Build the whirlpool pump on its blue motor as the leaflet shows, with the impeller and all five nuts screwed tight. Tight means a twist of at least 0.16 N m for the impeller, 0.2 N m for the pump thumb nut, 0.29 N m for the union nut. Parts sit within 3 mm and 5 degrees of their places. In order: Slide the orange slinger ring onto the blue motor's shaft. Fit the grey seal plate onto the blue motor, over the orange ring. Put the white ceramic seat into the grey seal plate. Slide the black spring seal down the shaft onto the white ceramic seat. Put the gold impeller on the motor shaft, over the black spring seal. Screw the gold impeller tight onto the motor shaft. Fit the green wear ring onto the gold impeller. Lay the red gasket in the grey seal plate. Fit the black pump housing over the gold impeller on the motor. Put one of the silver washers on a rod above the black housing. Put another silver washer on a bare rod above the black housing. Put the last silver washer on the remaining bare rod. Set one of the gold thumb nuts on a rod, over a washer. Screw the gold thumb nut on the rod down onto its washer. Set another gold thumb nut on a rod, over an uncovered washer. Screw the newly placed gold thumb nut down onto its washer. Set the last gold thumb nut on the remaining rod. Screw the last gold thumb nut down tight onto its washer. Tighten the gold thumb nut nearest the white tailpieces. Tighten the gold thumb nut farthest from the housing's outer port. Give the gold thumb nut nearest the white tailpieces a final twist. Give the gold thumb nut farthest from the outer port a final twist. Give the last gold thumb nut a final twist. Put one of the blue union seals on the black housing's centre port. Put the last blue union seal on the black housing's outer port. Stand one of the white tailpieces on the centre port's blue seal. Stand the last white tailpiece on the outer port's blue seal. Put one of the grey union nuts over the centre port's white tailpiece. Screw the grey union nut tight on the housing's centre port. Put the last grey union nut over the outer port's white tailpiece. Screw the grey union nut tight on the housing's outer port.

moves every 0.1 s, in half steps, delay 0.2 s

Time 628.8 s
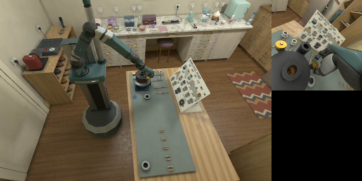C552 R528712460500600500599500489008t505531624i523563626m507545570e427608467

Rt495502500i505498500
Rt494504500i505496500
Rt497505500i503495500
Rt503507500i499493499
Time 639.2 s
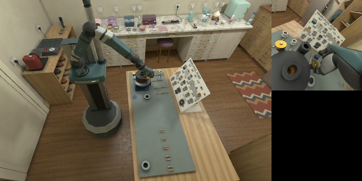C552 R528712459500600500599500489004t504533624i525561625m506544570e427608467

Rt504498500i498503499
Rt503496500i500505499
Rt502495500i501505500
Rt499498500i503503500
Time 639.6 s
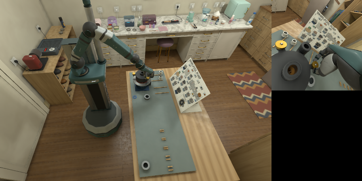C552 R528712460500600500599500489008t506531624i522564625m506544570e427608467

Rt494501500i505499500
Rt492504500i508496500
Rt492506500i507494500
Rt497507500i503494500
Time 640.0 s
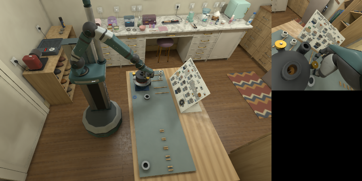C552 R528712459500600500599500488012t504528624i526567625m506544570e427608467

Rt504510500i497491499
Rt510513499i493487497
Rt511513498i493487496
Rt512508499i495491497
